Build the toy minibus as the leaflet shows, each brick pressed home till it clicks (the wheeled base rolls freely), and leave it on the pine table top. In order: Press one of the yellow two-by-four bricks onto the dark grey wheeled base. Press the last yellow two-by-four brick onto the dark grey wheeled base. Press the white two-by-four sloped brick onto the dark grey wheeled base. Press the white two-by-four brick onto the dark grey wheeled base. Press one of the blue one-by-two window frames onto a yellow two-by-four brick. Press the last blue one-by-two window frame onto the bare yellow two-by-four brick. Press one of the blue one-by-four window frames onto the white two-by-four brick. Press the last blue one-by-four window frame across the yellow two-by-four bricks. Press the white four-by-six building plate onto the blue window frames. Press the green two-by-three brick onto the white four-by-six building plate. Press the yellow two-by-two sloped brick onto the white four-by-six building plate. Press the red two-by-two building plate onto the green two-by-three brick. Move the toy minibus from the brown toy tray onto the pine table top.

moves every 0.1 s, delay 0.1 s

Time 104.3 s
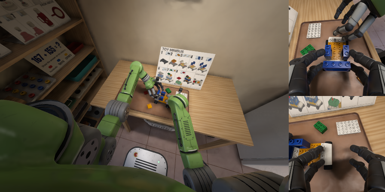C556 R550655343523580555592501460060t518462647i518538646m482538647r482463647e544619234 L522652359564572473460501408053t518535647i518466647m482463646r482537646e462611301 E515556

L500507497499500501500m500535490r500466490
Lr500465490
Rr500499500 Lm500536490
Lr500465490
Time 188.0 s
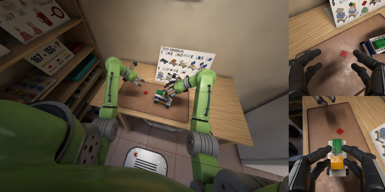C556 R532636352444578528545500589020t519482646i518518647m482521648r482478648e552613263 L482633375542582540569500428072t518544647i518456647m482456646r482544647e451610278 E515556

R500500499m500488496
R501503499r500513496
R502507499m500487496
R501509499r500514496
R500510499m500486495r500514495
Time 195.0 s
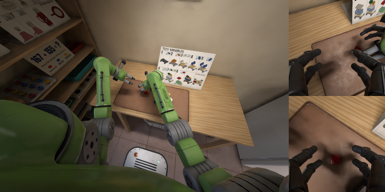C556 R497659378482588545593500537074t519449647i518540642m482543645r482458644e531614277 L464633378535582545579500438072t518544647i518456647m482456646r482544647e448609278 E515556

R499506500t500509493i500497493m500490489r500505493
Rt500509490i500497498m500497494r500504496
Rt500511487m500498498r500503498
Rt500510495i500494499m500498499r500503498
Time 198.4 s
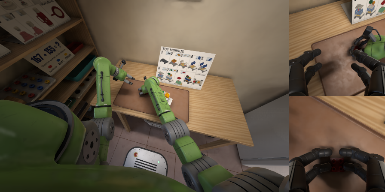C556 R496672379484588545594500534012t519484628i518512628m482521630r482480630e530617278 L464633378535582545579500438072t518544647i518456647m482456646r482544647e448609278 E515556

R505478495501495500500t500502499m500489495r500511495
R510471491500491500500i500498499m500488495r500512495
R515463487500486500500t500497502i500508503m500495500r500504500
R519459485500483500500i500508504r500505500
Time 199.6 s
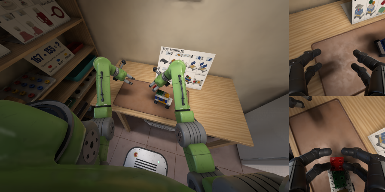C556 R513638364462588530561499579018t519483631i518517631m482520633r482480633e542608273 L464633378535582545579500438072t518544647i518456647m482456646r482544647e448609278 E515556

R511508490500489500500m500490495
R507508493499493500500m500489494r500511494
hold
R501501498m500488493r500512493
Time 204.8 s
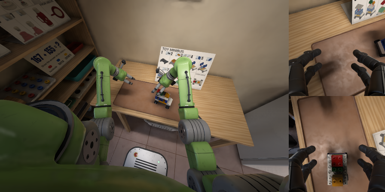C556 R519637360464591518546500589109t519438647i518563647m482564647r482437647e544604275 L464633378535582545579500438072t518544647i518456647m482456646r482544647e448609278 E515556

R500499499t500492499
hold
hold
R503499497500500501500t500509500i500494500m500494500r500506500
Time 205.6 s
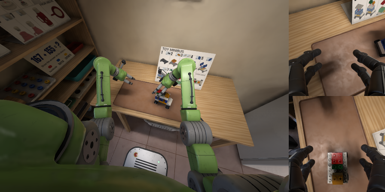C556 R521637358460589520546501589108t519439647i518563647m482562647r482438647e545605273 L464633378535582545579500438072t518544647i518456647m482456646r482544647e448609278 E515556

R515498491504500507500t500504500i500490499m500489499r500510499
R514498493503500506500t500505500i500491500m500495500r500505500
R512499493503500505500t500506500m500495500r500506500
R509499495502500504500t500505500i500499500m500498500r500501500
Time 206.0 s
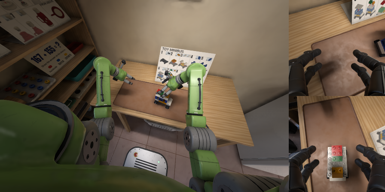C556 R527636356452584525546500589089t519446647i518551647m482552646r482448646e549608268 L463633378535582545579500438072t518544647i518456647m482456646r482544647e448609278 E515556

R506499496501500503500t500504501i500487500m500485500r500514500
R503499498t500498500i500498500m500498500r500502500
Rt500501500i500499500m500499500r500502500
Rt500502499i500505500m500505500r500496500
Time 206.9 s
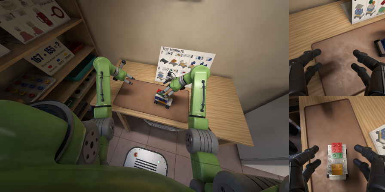C556 R529636355449582526546500589080t519452647i518548647m482548646r482452647e550609266 L464633378535582545579500438072t518544647i518456647m482456646r482544647e448609278 E515556

R500515498
R500520498
R500523499
R500521499t500503500i500498500m500497500r500503500
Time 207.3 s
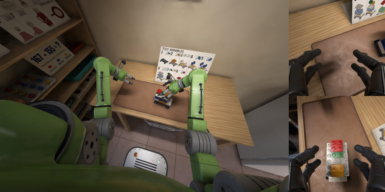C556 R529643354449582526546500589080t519452647i518548647m482548646r482452647e550612265 L464633378535582545579500438072t518544647i518456647m482456646r482544647e448609278 E515556

R500516499t500509500i500492500m500491500r500508500
R500511499t500512500i500488500m500488500r500512500
R500505499t500510500i500489500m500495500r500510500
Rt500504500i500495500m500495500r500505500
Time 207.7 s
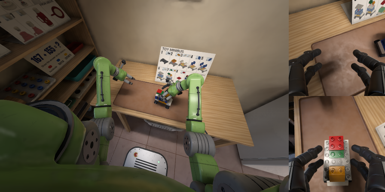C556 R528649355449582526546500589061t519462647i518539647m482539646r482461647e550615264 L463633378535582545579500438072t518544647i518456647m482456646r482544647e448609278 E515556

Rt500501500i500497500m500496500r500504500
Rt500508498i500488498m500485498r500514498
Rt500515497i500478495m500476495r500524495
Rt500513497m500476495
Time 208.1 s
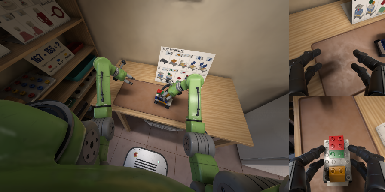C556 R528649354449582526546500589045t519469646i518530646m482537646r482463647e550615264 L464633378535582545579500438072t518544647i518456647m482456646r482544647e448609278 E515556

Rt500493501i500509502m500497500r500503500
Rt500488502i500516503
Rt500489502i500516502m500497500r500504500
Rt500497501i500508501m500495500r500506500
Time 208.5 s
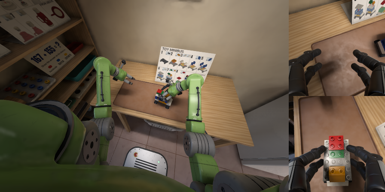C556 R528649354449582526546500589050t519466646i518533647m482538647r482462647e550615264 L464633378535582545579500438072t518544647i518456647m482456646r482544647e448609278 E515556

Ri500501500
R500498499i500498500m500494500r500507499
R500496499m500493500
R500493499r500508499
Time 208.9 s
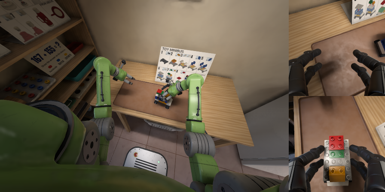C556 R528649354449582526546500589055t519465647i518536647m482538647r482462647e550615264 L464633378535582545579500438072t518544647i518456647m482456646r482544647e448609278 E515556

R501490499m500492499r500508499
R503488498501501500500m500491499r500509499
R507488497500502500500m500490498
R513489495500504500500r500510499
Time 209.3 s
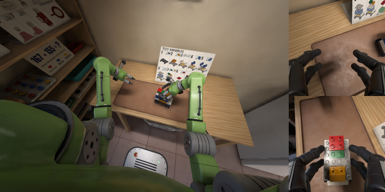C556 R529645354449582527547500588054t519465647i518535647m482538647r482463647e550614263 L463633378535582545579500438072t518544647i518456647m482456646r482544647e448609278 E515556

R519490494500507500500m500489498
R525494493500509500500r500511498
R529497492500511500500m500489498r500512498
R534499490500512500500m500488498
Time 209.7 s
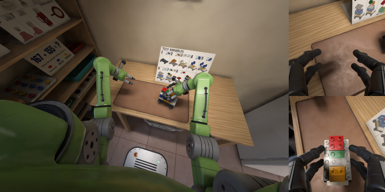C556 R538642352452582532556500583054t519465647i518535647m482537647r482462647e551613261 L463633378535582545579500438072t518544647i518456647m482456646r482544647e448609278 E515556

R538499489500514500500r500513498
R541499489500515500500m500487498
R543500488500516500500r500514498
R545500487500516499500
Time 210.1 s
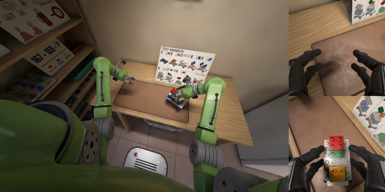C556 R554643349459582541571500570054t519465647i518535647m482537647r482463647e553614254 L463633378535582545579500438072t518544647i518456647m482456646r482544647e448609278 E515556

R546500487500517499500m500486497r500515497
R547500487500517500500m500485497
R547500487500517500500
R546499487500517499500r500516497
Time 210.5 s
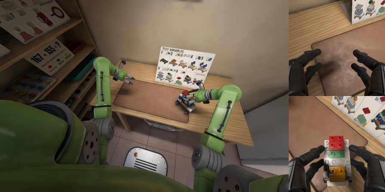C556 R573643344470581550586501551054t519465647i518535647m482537647r482463647e555615249 L463633378535582545579500438072t518544647i518456647m482456646r482544647e448609278 E515556

R544499487500517499500m500484497
R542499488500516500500r500517497
R540499489500515499500m500483497
R536499490500514499500
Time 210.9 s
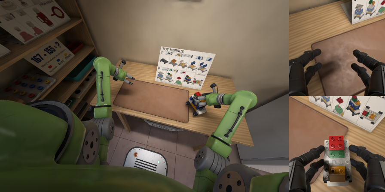C556 R592643339482581555595501530054t519465647i518535647m482537647r482463647e558615247 L463633378535582545579500438072t518544647i518456647m482456646r482544647e447609278 E515556

R532500490499512499500m500482497r500518497
R526500492499510500500m500482496r500518496
R521501493500508500500m500481496r500519496
R515503495500506499500
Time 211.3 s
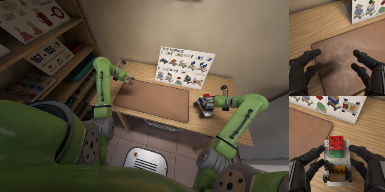C556 R605643336491582557599501514054t519465647i518535647m482537647r482463647e560615246 L463633378535582545579500438072t518544647i518456647m482456646r482544647e447609278 E515556

R509505496500504499500
R504507498m500480496r500520496
R501509498
R500509499m500479496r500521496
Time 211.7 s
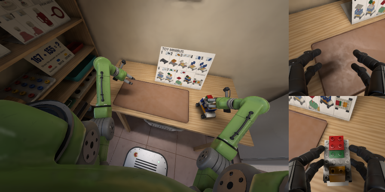C556 R608646335494582557600500510054t519465647i518535647m482537647r482463647e561616246 L463633378535582545579500438072t518544647i518456647m482456646r482544647e447609278 E515556

R499509499
R499506499
R499504499m500478495r500522495
hold
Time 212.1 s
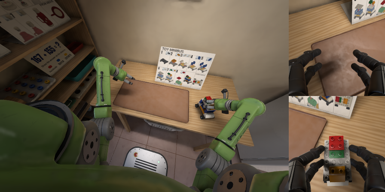C556 R608650335494582557600500510054t519465647i518535647m482537647r482463647e560617245 L463633378535582545579500438072t518544647i518456647m482456646r482544647e447609278 E515556

Rm500477495
Rr500523495
hold
Rm500476495
Rr500524495
R499499499m500475495
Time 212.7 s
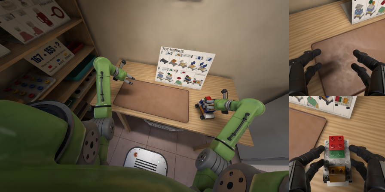C556 R608650335494582557600500510054t519465647i518535647m482537647r482463647e560618245 L463633378535582545579500438072t518544647i518456647m482456646r482544647e447609278 E515556

R498499499m500475494
Rr500525495
Rm500474494
Rr500525494
Rm500473494
Rt500494500i500506500m500479496r500519496
Rt500488500i500511500m500485497r500513497
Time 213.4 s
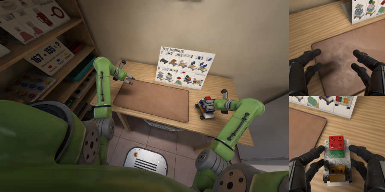C556 R608650335494582557600500510054t519465647i518535647m482537647r482464647e560618245 L463633378535582545579500438072t518544647i518456647m482456646r482544647e447609278 E515556

Rt500484500i500516500m500493499r500505499
Rm500496500r500502500
Rm500498500r500499500
Rm500501500r500497500
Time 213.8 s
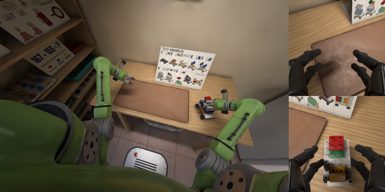C556 R608650335495582557600500510086t519449647i518550647m482538647r482462647e560618245 L463633378535582545579500438072t518544647i518456647m482456646r482544647e447609278 E515556

Rm500503500r500495500
Rm500505500r500492500
Rm500506500r500490500
Rm500509500r500491500
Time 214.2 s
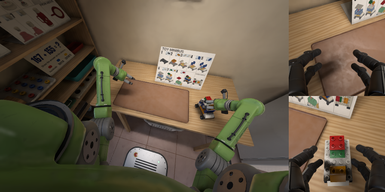C556 R608650335494582557600500510087t519448647i518552647m482542647r482456647e560618245 L463633378535582545579500438072t518544647i518456647m482456646r482544647e447609278 E515556

Rm500508500
Rm500506500
hold
Rr500499500
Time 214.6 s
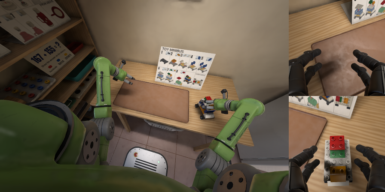C556 R608650335494582557600500510088t519448647i518552647m482551647r482449647e560618245 L463633378535582545579500438072t518544647i518456647m482456646r482544647e447609278 E515556

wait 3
R499494499t500495500i500506500m500506500r500494500
R498487500t500489500i500511500m500512500r500489500
R491477505t500486500i500516500m500516500r500484500
R483469511t500486500i500517499m500517499r500483499
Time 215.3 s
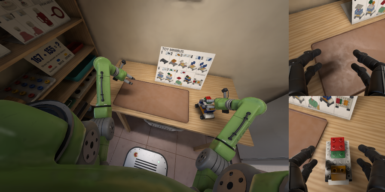C556 R607647335495582557600500510103t519440647i518560647m482560647r482440647e560617245 L463633378535582545579500438072t518544647i518456647m482456646r482544647e447609278 E515556

R475462516
R469458520t500493500r500495500
R466456522i500501500m500501500
R467456521
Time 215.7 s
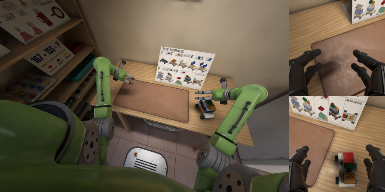C556 R597631343495582557600500510126t519427647i518574646m482574646r482426646e559611249 L463633378535582545579500438072t518544647i518456647m482456646r482544647e447609278 E515556

R470460519
R475464516
R482474511
R489482507
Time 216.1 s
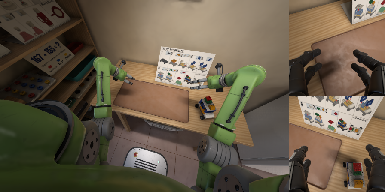C556 R585616350495582557600500510126t519426647i518574646m482574646r482426647e558605255 L464633378535582545579500438072t518544647i518456647m482456646r482544647e448609278 E515556

R494491502
R498496500
hold
hold
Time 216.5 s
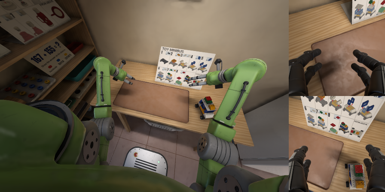C556 R583612352495582557600500510126t519426647i518574646m482574646r482426647e558603258 L463633378535582545579500438072t518544647i518456647m482456646r482544647e448609278 E515556

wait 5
R500500499
hold
hold
hold
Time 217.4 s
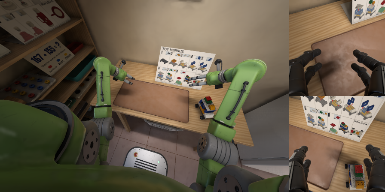C556 R583613352494582557600500510126t519426647i518574646m482574646r482426647e559603258 L463633378535582545579500438072t518544647i518456647m482456646r482544647e448609278 E515556

hold
hold
hold
hold
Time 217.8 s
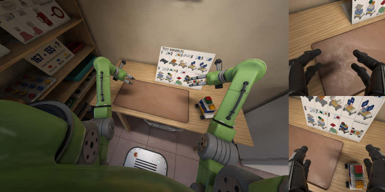C556 R583613352494582557600500510126t519426647i518574646m482574646r482426647e559603258 L463633378535582545579500438072t518544647i518456647m482456646r482544647e448609278 E515556

hold
hold
hold
hold
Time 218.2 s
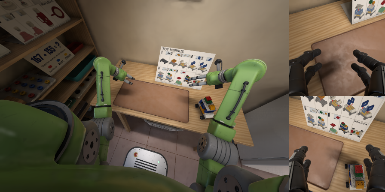C556 R583613352494582557600500510126t519426647i518574646m482574646r482426647e559603258 L463633378535582545579500438072t518544647i518456647m482456646r482544647e448609278 E515556

done
